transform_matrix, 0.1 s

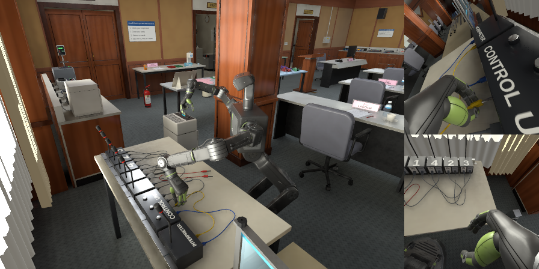R 384 -340 1078, -34 36 -87, 93 0 -37, 44, tips 15 17 124, 24 76 125, 7 77 125, -10 41 66, -21 39 60. L 464 412 839, 1 2 -100, 68 -73 -1, 8, tips 16 -35 124, 23 -58 125, 6 -58 125, -10 -43 56, -22 -42 51. Base. Camera 411 1372 1642, -7 -91 -40, -100 8 0
right matrix: 0.136 0.929 -0.343 0.384 0.933 -0.004 0.360 -0.340 0.334 -0.369 -0.868 1.078; gripper: 0.044; thumb: 0.015 0.017 0.124; index: 0.024 0.076 0.125; middle: 0.007 0.077 0.125; ring: -0.010 0.041 0.066; little: -0.021 0.039 0.060
left matrix: 0.734 0.679 0.009 0.464 0.679 -0.734 0.020 0.412 0.020 -0.009 -1.000 0.839; gripper: 0.008; thumb: 0.016 -0.035 0.124; index: 0.023 -0.058 0.125; middle: 0.006 -0.058 0.125; ring: -0.010 -0.043 0.056; little: -0.022 -0.042 0.051
base: 0.000 0.000 0.000

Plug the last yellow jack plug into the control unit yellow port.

right matrix: 0.136 0.930 -0.341 0.383 0.933 -0.004 0.361 -0.341 0.335 -0.367 -0.868 1.078; gripper: 0.045; middle: 0.006 0.077 0.125
left matrix: 0.735 0.678 0.010 0.448 0.678 -0.735 0.020 0.404 0.021 -0.008 -1.000 0.840; gripper: 0.000; thumb: 0.018 -0.048 0.120; index: 0.022 -0.049 0.122; middle: 0.006 -0.053 0.123; little: -0.021 -0.041 0.052
